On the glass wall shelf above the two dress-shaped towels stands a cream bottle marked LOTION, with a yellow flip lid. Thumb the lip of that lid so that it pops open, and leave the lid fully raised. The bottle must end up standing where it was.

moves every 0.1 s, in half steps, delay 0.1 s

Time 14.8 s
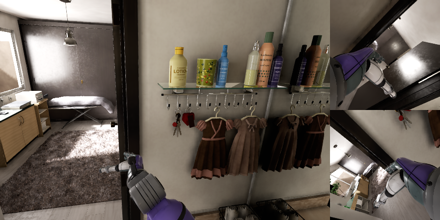C517 R461589383412521543546508589096t515488623i521606624m504606625r487607622e529638315 L338555344577510563563501422096t515512623i521394624m504394625r487393622e296602244

hold
R501498503500496506500t500506501i500494501m500494500r500494500
R501496503501490517500t500511501i500489501m500488500r500489500
R503494505501482530500t500511501i500488501m500488500r500488500
R503488509499474542500t500512500i500488500m500488500r500488500
R503480509501470549500t500512500i500489500m500488500r500488500
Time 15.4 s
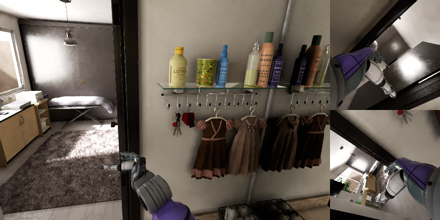C517 R461588384406507534535514593080t515499624i521593626m504594625r488595622e529643315 L338555344577510563563501422096t515512623i521394624m504394625r487393622e296602244

R504472508504470552500t500512500i500489500m500488500r500488500
R504466508506470552500t500512500i500489500m500488500r500488500
R504460506508470553500t500504500i500498500m500499500r500495500
R507452504511470552500t501517498i500492499m500496499r500495500
R510448503513472552500t500501500i500496500m500496500r500497500
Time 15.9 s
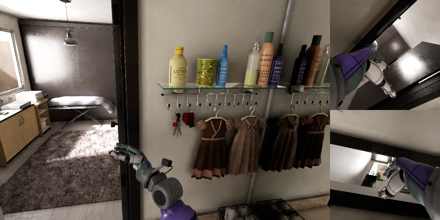C517 R462575384410456503495517598048t515517624i521579625m504581625r488579622e526653318 L338555344577510563563501422096t515512623i521394624m504394625r487393622e296602244

R514442502513472552500t500502500m500495500
R516438503513472552500t500504500i500496500m500499500
R518434504513472552500t500499500i500501500m500499500
R520432502513470552500i500501500
R520430502511472552500
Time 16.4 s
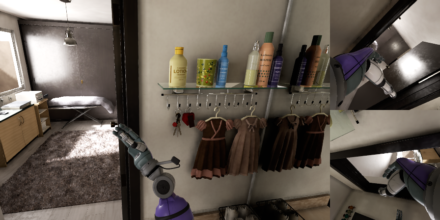C517 R468557384444421476466495594041t515520624i521575625m504576625r488576622e518659333 L339555344577510563563501422096t515512623i521394624m504394625r487393622e296602244

R522424503510470554500
R523420505508470553500
R525418506506470552500
R527418509504468552500
R529414509500468552500
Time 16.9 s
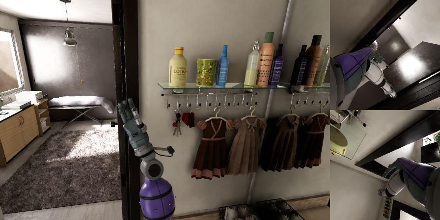C517 R476537385490408462451471582042t515518624i521575625m504575625r488576622e503658353 L338555344577510563563501422096t515512623i521394624m504394625r487393622e296602244

R525412512496468551500
R527408513492466550500
R524410516489464547500
R524410516483462545500
R524414518480462542500
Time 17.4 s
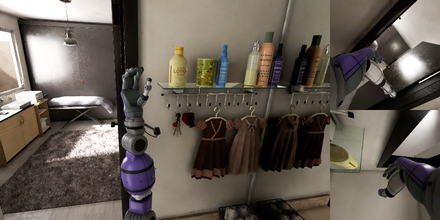C517 R486512391547415476445450567042t515518624i521575625m504575625r488576622e481636371 L338555344577510563563501422096t515512623i521394624m504394625r487393622e296602244

R528416517476462541500e468394507
R529428520471462537500
R532440519468460534500
R538454519468460534500
R544466518466458533500
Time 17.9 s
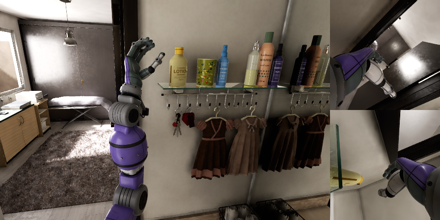C517 R494495398573433513441447561042t515518624i521575625m504575625r488576622e476614370 L338555344577510563563501422096t515512623i521394624m504394625r487393622e295602244

R544480518469460530500
R541494515473464525500
R536500514478470522500
R525502508485480514500
R513502504491488508500
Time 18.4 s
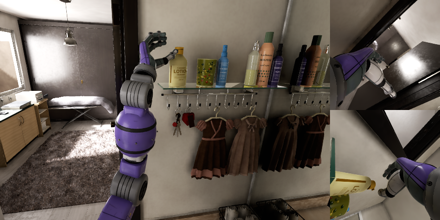C517 R504493404576459551435447555042t515518624i521575625m504575625r488576622e477597363 L339555344577510563563501422096t515512623i521394624m504394625r487393622e295602244

R506500500497494503500
hold
hold
R503500503
R512500514
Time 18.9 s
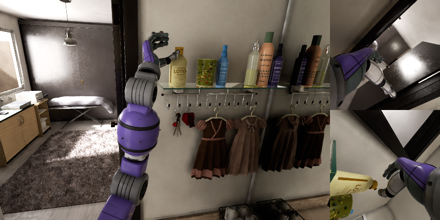C517 R505493405575462555434447553042t515518624i521575625m504575625r488576622e477595362 L338555344577510563563501422096t515512623i521394624m504394625r487393622e295602244

R522500524t500501500i500499500m500499500r500498500
R526500525t500504500i500497500
R523500520t500502500m500498500r500498500
R518500514t500502500m500499500r500498500
R515500511t500504500i500497500m500498500
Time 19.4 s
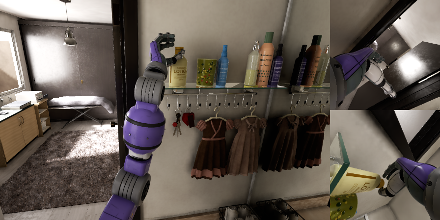C517 R511493410575463555434447553038t515521624i521573625m504574625r488574622e479594361 L338555344577510563563501422096t515512623i521394624m504394625r487393622e295602244

R510500507t500501500i500499500m500499500
Rt500504500i500497500m500498500
Rt500499500i500501500m500499500
Rt500501500i500497500m500498500r500497500
Rt500504500i500495500m500495500r500495500
Rt500504500r500495500
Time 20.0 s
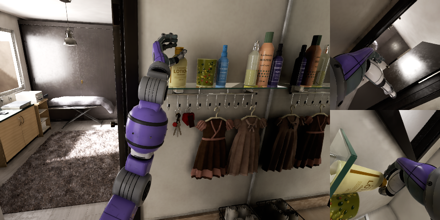C517 R512493411575462555434447553030t515524624i521568626m504570625r488570622e480593360 L338555344577510563563501422096t515512623i521394624m504394625r487393622e295602244

Rt500504500i500496500m500495500r500495500
Rt500501500i500498500m500501500r500494500
Rt500504499i500497499m500501500r500495500
Rm500501500
R502500501493500496500t500505499i500496499m500498500r500497500
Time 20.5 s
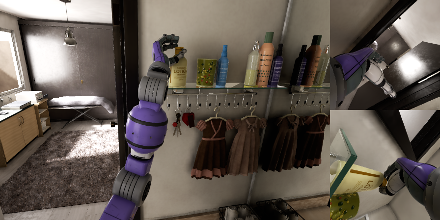C517 R512493411575462555434447553026t515526624i521566626m504568625r488563622e480593360 L338555344577510563563501422096t515512623i521394624m504394625r487393622e295602244

R500498500484500491500i500495499
R500498500475500486500
R500496500472500483500
R500496500470500482500
R500496500472500483500t500502500i500496500
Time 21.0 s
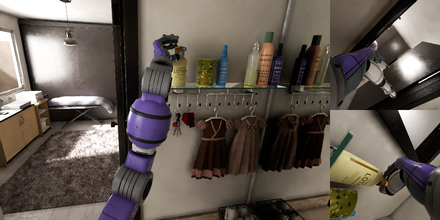C517 R512492411570465562429468563024t515527624i521566626m504566625r488561622e481584353 L338555344577510563563501422096t515512623i521394624m504394625r487393622e295602244

R500496500483500488500t501500500i500499500
R499498502t501499500i500501500
R499498504505500504500t500498500i500502500m500501500r500501500
R499494504511498510500t499500500i500500499m500499500r500499500
R492488504515490518500t500499500i500501500m500501500r500501500
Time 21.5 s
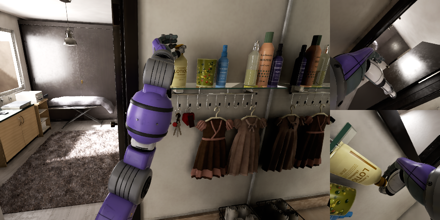C517 R512492412569466564428474564026t516526624i521567626m504566625r488561622e480581349 L339555344577510563563501422096t515512623i521394624m504394625r487393622e295602244

R486480504518484523500t500496500i500504500m500504500r500504500
R486480504519480525500
R489482503519480527500
R492482506517480526500i500502500m500502500r500505500
R489482507517480524500t500501500r500504500
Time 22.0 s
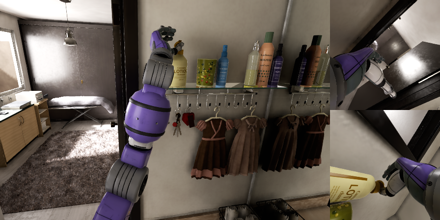C517 R509487413566471569428448547034t515522624i521571626m504570625r488565622e478580350 L338555344577510563563501422096t515512623i521394624m504394625r487393622e295602244

R489484507517480524500t500501500
R489488509517480524500
R489490509517480526500
R490494511517480524500
R493498510519480525500
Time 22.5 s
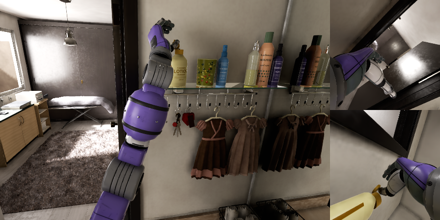C517 R506484416559474577436426524034t516523624i521572626m504571625r488568622e475580351 L338555344577510563563501422096t515512623i521394624m504394625r487393622e295602244

R495500509517482524500
R495502509510490516500
R493502508503496505500r500502500
R495502503
hold
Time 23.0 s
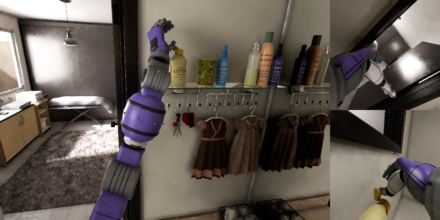C517 R504484418553475581446416510034t515523624i521572626m504571625r488569622e473582354 L338555344577510563563501422096t515512623i521394624m504394625r487393622e295602244

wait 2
Rt500499500
R500498500t500497500i500502500m500502500r500503500
R501490492i500501499
R500482481t500496500i500502499m500502500r500504500
R497480463t500495500i500504500m500504500r500505500
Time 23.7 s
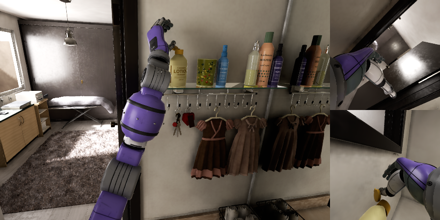C517 R504483418554475580446417510037t515521624i521573626m504573625r488573622e473582354 L338555344577510563563501422096t515512623i521394624m504394625r487393622e295602244

R494486448t500497500i500503500m500503500r500503500
R488494425t500493500i500507500m500508500r500507500e489510513
R486504407t500498500i500502500m500503500r500502500e488516519
R486518399t500493500i500506500m500507500r500507500
R489532398t500498500i500502500m500501500r500502500
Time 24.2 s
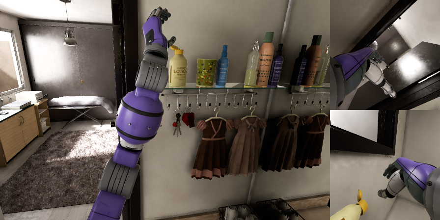C517 R501481398554474580446417509050t515515624i521579625m504580625r487580622e471584356 L338555344577510563563501422096t515512623i521394624m504394625r487393622e295602244

R492538407t500493500i500507500m500507500r500507500
R493536418t500498500i500502500m500501500r500501500
R494530435t500493500i500506500m500506500r500506500
R498520455t500490500i500510500m500510500r500510500
R500508479t500489500i500511500m500512500r500512500
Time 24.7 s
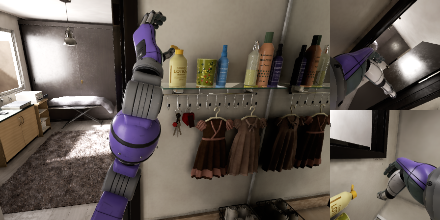C517 R499490376554474580446417509064t515507624i521587625m504586625r487587622e473588359 L338555344577510563563501422096t515512623i521394624m504394625r487393622e295602244

Rt500492500m500508500
hold
hold
hold
hold
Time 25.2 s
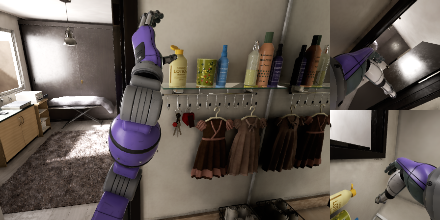C517 R499491374554475580446417510084t515497624i521596625m504596625r487597622e473588358 L338555344577510563563501422096t515512623i521394624m504394625r487393622e295602244

hold
hold
hold
hold
hold
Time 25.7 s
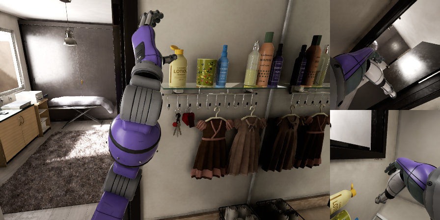C517 R499491374554475580446417510084t515497624i521596625m504596625r487597622e473588358 L338555344577510563563501422096t515512623i521394624m504394625r487393622e295602244

done
